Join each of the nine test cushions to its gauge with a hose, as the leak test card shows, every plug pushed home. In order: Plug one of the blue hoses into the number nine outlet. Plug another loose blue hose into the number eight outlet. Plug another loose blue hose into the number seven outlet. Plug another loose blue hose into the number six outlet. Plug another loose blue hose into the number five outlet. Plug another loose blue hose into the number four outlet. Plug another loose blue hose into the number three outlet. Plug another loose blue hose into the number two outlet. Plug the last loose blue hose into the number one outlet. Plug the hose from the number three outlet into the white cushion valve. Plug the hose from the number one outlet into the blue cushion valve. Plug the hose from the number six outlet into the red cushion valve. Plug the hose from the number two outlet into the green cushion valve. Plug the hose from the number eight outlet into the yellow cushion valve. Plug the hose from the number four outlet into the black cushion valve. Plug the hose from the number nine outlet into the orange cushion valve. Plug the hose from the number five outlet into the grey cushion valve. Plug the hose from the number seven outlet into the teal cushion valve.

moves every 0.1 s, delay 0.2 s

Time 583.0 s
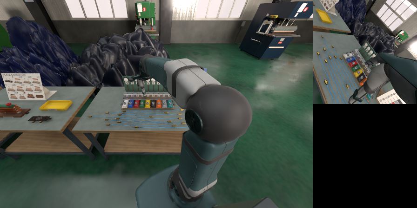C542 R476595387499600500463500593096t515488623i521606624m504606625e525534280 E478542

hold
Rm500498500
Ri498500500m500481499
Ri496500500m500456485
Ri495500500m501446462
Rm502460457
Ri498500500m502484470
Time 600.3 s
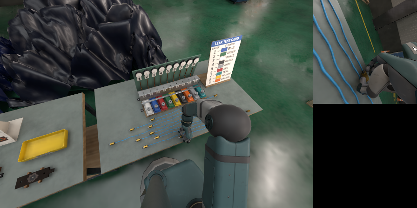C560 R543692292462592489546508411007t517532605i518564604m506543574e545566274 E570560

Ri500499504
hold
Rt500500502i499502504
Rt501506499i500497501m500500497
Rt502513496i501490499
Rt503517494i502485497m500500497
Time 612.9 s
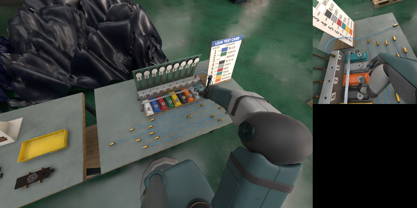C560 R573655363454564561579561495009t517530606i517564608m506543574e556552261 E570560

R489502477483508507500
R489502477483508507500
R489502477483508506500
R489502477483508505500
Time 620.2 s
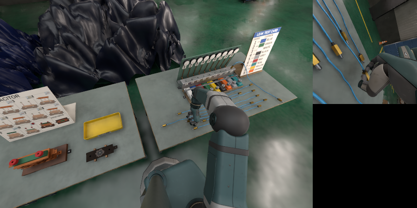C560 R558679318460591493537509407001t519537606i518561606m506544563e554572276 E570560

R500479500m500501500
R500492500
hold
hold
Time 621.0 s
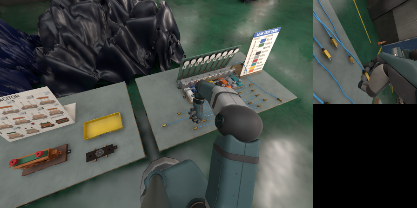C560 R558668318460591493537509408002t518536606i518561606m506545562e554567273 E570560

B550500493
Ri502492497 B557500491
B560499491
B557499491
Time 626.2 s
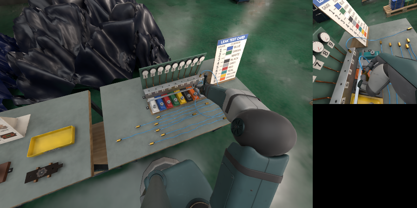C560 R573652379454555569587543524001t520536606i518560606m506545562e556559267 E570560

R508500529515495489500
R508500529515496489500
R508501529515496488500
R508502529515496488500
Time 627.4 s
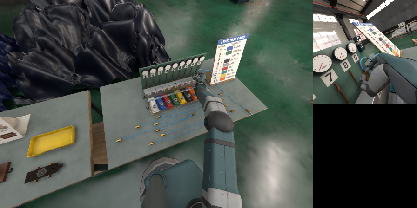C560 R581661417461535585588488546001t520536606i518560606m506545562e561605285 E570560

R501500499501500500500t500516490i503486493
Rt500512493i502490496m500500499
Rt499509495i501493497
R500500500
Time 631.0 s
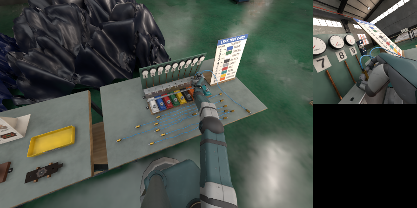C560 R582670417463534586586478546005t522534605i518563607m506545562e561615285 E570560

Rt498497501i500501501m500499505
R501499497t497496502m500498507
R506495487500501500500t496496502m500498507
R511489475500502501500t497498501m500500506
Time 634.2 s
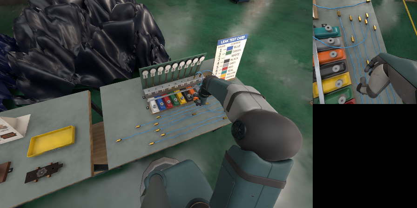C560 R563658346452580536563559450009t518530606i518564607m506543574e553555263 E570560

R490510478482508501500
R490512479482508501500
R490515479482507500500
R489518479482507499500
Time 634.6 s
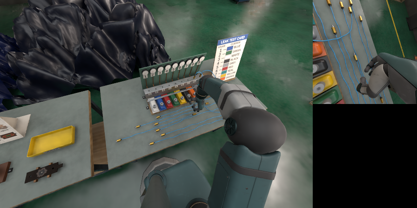C560 R558663336454586521554546429009t518530606i518564607m506543574e552559267 E570560

R489521478482507498500
R490523478483507498500
R490525478482506497500
R490524481483505497500
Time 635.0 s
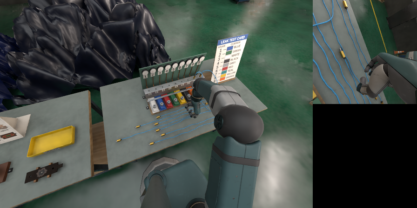C560 R554671326457590503547525415009t518530606i518564607m506543574e551567273 E570560

R494516488489503498500
R498506495
hold
hold
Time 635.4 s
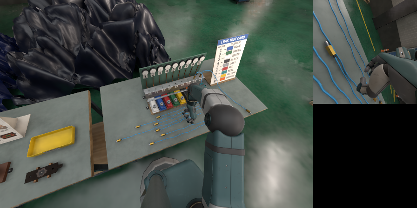C560 R551678321460591490543509410009t518530606i518564607m506543574e550574278 E570560

hold
B493500500
B481500500
B467500500
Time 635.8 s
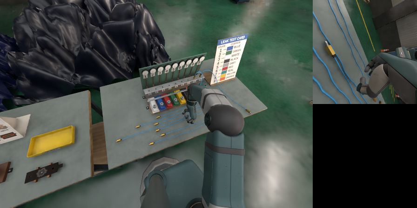C560 R551678320460591490543509410009t518530606i518564607m506543574e549574277 E570560

B455500500
R499499499 B445500500
B438500499
B435500499
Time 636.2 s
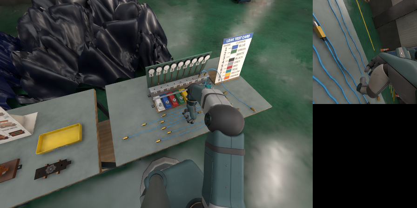C560 R551678320460591490543509410009t518530606i518564607m506543574e549574277 E570560

B435500499
B438500500
B445500500
B455500500
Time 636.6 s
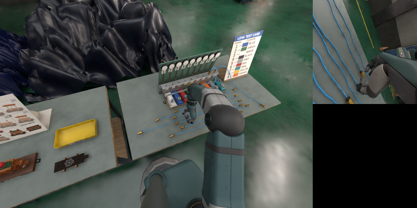C560 R552678320460591490543509410009t518530606i518564607m506543574e550574278 E570560

B468500500
B482500500
hold
hold
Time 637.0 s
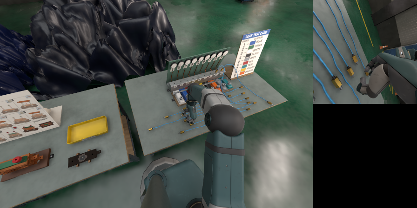C560 R552677321460591490543509410009t518530606i518564607m506543574e550574278 E570560

hold
hold
hold
hold
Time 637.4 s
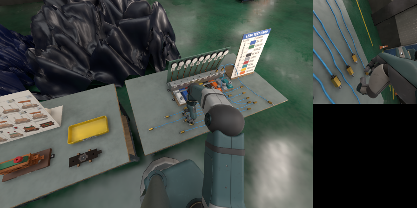C560 R552678320460591490543509410009t518530606i518564607m506543574e550574278 E570560

R507513502500502500500
R513525505500503500500
R514529505500503500500
R511525504500502500500
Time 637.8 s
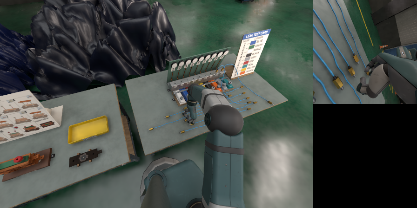C560 R554683322460591491541509409009t518530606i518564607m506543574e552578279 E570560

R505519502
R502515501
R500513500
R500513500t500505500i500497501
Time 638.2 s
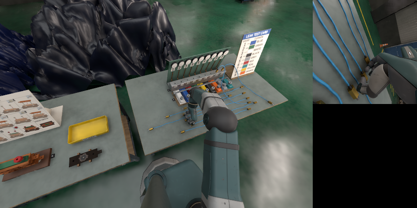C560 R557691323459591491539509408009t518530606i518564606m506543574e553585282 E570560

R500513500501500500500i500498503
R501513501
hold
Rt501504498i500497502m500500499
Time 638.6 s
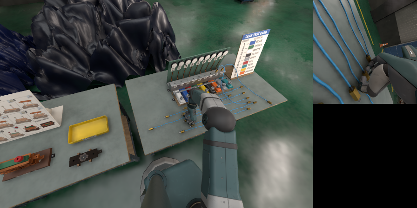C560 R556692323460591492539509408004t517534606i518563604m506543574e553586283 E570560

Rt502511494i502491498m500500497
Rt503517490i503485495
Ri502486496m500500497
R504511501m500500497
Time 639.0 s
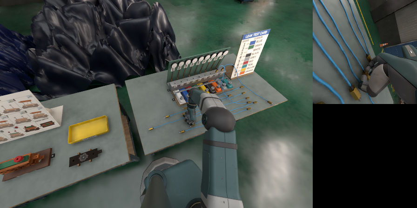C560 R556692323460591492539508408001t519536604i520562602m506543572e553586283 E570560

R505509501i500485496m500500497
R505503500t501515492m500500497
R505500500m500500497
R504495500t501516490i503484494m500500497
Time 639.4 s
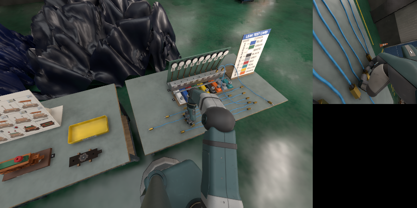C560 R556691323460591492539509408000t519537604i518561604m507544568e553586283 E570560

R503483500
R502469499t501516490m500500497
R501463499t500513493i502488495
R501463499t500508496i502492497m500501497
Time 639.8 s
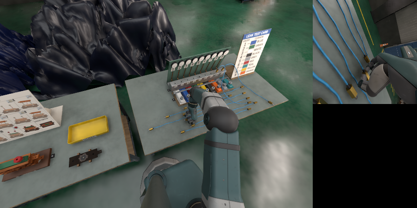C560 R557685323460591492539510408000t519537605i518561606m507544565e553581280 E570560

R500464500t500507496i501493497
R500467500m500501499
R500479500
R500492500
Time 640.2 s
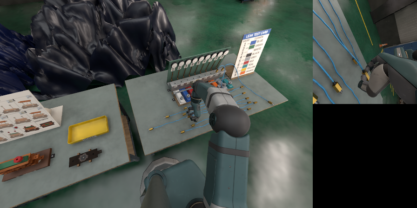C560 R557670323460591493539510408002t518536606i518561606m507545562e553572276 E570560

hold
hold
B503500500
B514500500
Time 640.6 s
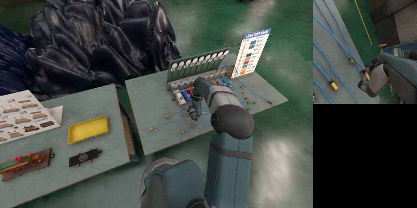C560 R557668323459591492539510408002t518536606i518560606m507545562e553571275 E570560

R501500500 B529500500
B544500500
B554500499
B560500500
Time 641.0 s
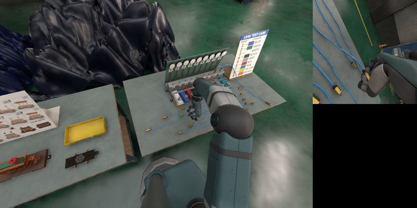C560 R557668323460591492539510408002t518536606i518560606m507545562e553571275 E570560

B561500500
B557500500
B548500499
B535500500
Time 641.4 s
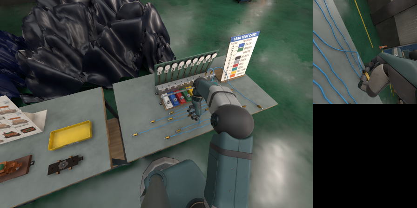C560 R557668323459591492539510408002t518536606i518560606m507545562e552571275 E570560

B520500500
hold
hold
hold
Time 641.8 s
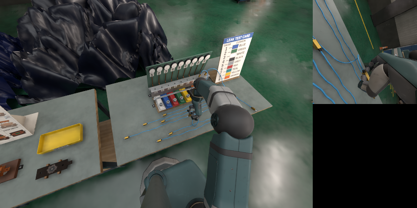C560 R557668323459591492539510408002t518536606i518560606m507545562e552571275 E570560

hold
hold
R502494506507497501500
R504489512514494502500
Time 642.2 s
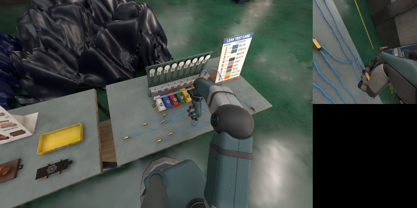C560 R557668323459591493539510409002t518536606i518560606m507545562e553571275 E570560

R505486515518493503500t501509496i501492497m500500501
R505487515518493502500t502511494i502490496
R504488516518492501500t501508496i501493497
R504488516517492501500
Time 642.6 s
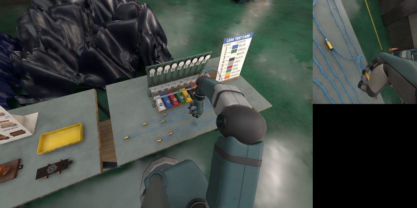C560 R559663329456590508546530417002t519536606i518560606m507545563e553562270 E570560

R505489517517492500500t500510495i501493497
R505490518517492499500t500509495
R505491519517492499500t501510495
R506491519517491498500t501512494i502491496
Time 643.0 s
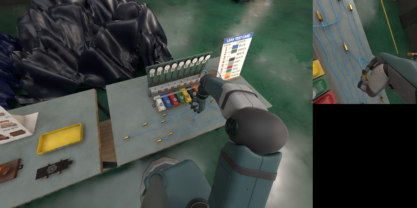C560 R560659337454585525555549433002t519536606i518560606m507545563e553556264 E570560

R506492520517491498500t501514492i502489494
R506493521517492497500t502516491i503487493
R506494522517492496500t502517490i503485492
R507495523517491496500t502519488i501483490
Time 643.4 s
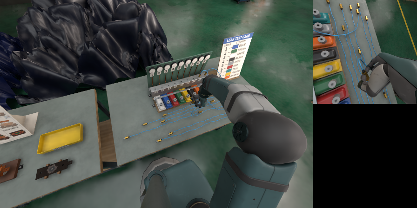C560 R563655346452579538564561454001t519536606i521560606m507545563e553552261 E570560

R507496524517491495500
R507497525517492495500t503519488
R507498525516492494500
R507499526516492494500
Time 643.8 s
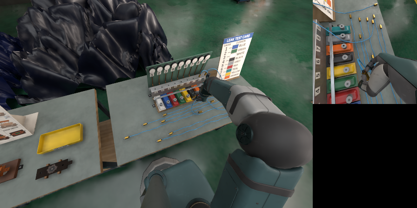C560 R565653356452572550573565478001t519537606i519560606m507545563e553551260 E570560

R508499527516492493500
R508499527516492492500
R508499527516493492500
R507500527516493492500
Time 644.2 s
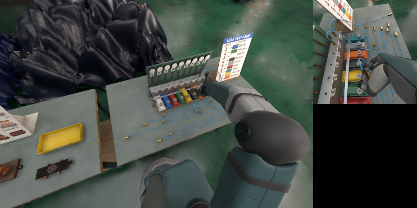C560 R568652368452564559580559501001t519537606i519560606m507545563e554554262 E570560

R507500527516493491500
R508500527516493490500
R508500527516494490500
R508500527516495490500
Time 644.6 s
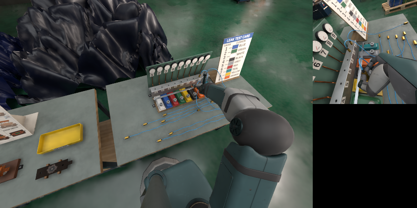C560 R571652380453557568586546522001t519537606i519560606m507545563e556558266 E570560

R508500527515495490500
R508500527515495489500
R508500528515495489500
R508500528515496488500
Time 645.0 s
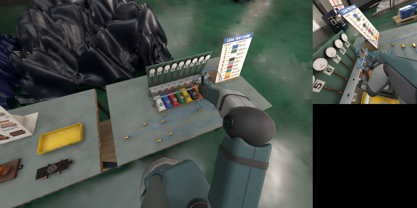C560 R574651391455548575589526536001t519537606i519560606m507545563e557566272 E570560

R508502528515496488500
R508505529515497488500
R509512532514498490500
R509520534511499492500
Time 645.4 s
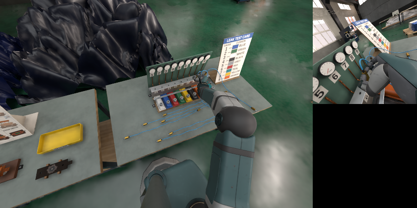C560 R577651404458540582589502545001t519537606i519560606m507545563e559579278 E570560

R507527530507499495500
R506528524
R504519513502500499500
R503508504
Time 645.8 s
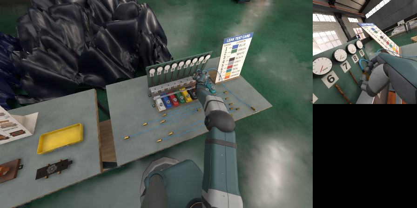C560 R580662417460534585588490546001t519537606i519560606m507545563e560602284 E570560

Rt501517489i502484492
Rt501514492i502488494m500501499
Rt500510495i500491497m500501498
Rt500508495i499492497m500500499
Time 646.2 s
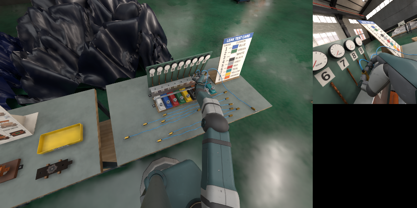C560 R580662417460534585588489546001t519537606i521560606m507545563e560606285 E570560

hold
Rt500509495m500500501
hold
R500503500
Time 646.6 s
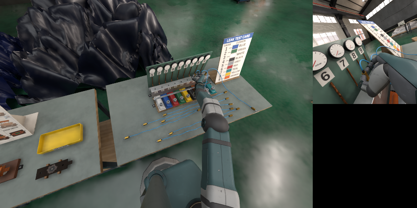C560 R580663417460534585588489546002t518536606i518560607m507545562e560606285 E570560

R499507499
R499509499
R500507499
R500506500
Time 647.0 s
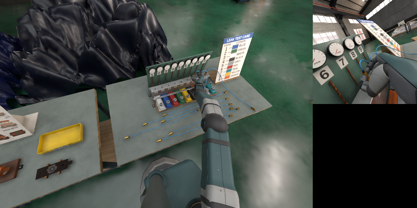C560 R580665417460534585588489546002t518536606i518560607m506546562e560607285 E570560

R500505500
R500504500
Rt501511494i502490496
Rt501514492i502488494
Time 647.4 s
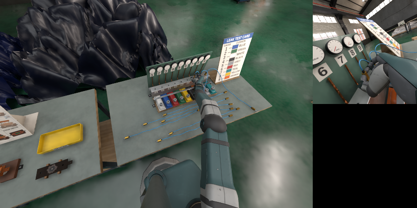C560 R580666417460534585588489546002t518536606i518560607m506546562e560609285 E570560

Rt502516491i503487493
Rt502518489i503485491
R500503500t502519488i502483490
R501504500502499496500t501520487
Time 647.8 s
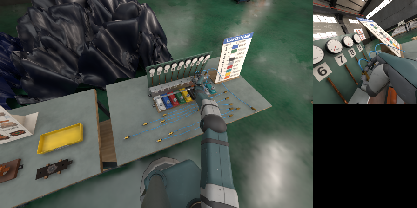C560 R580667417460534585588489546001t519536606i523559607m506546562e560609285 E570560

R501508500503499493500
R500511500503499494500
R500512500502499496500
R500515499501500497500
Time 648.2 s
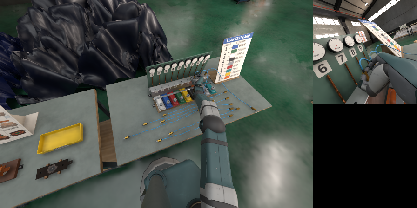C560 R580668418461533586587482546001t519537606i518560607m506546562e560613285 E570560

R500516499501500498500
hold
R499513499499500500500
hold
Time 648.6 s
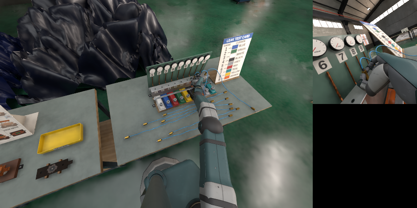C560 R580670418462532587586477546000t522538605i518560607m506546562e561617286 E570560

hold
R500505500
R500501500t499514492i503486493
R501500500t500505498i501495498
Rt500499500i499501500
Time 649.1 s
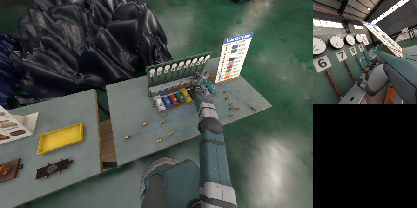C560 R580670418462533586586478546000t522538605i518560607m506546562e560616285 E570560

R500500500t500497500i499503500
Rt500496500i499505499
Rt498493502i499505500m500499505
Rt496493502i499503500m500499506
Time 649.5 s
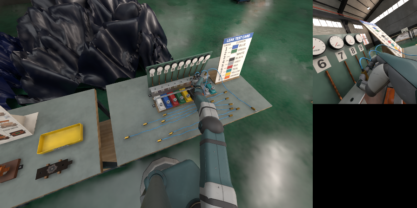C560 R581670417462533586586478546004t522535606i519563607m506546562e560615285 E570560

Rt496496501m500500506
R501499498m500500506
R506496486500501500500t497499499i500500501m500499505
R511489473500502500500m500499504
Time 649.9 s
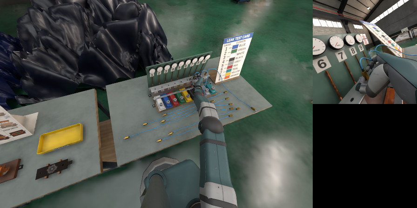C560 R580669417462533586586478546012t519529607i518566607m507545569e560615285 E570560

R511476464498503502500t497498499
R507468462496503504500t499500500
R499471463492502508500t501503499i501497498
R491481466488502512500t501502501i500498500m500500501
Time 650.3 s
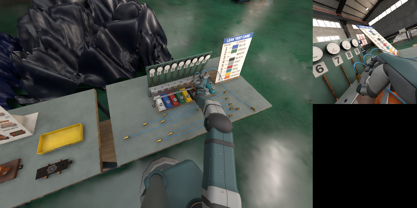C560 R584663406464534587588481543013t516527606i517566608m507544574e563593282 E570560

R486489469486502513500t501503499i500496498m500500499
R484492470485502513500t500499500i499500500m500500501
R484493471484502513500t500499500
R484494471484503513500t500499501i500501501m500500501
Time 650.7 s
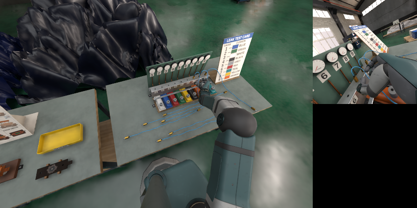C560 R581657392461541582591502542008t517530606i518563607m507544573e560572275 E570560

R484495471484504513500
R484496471484504513500
R484497471484505512500
R484498471484505512500
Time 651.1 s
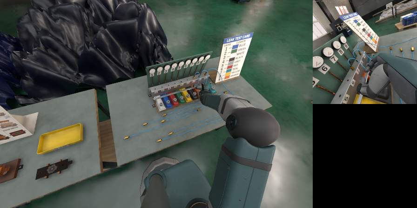C560 R575655379456550574590527534010t517529607i518564608m507544575e557560267 E570560

R484499471484505511500
R484499471483506510500
R484500471483506510500
R484501471483507509500
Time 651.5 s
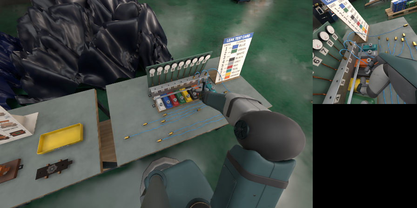C560 R569655367453558566586548519010t517529607i518564608m507544575e554552260 E570560

R484502470483507509500
R484501471483507508500
R484502470482507507500
R484502470482507507500
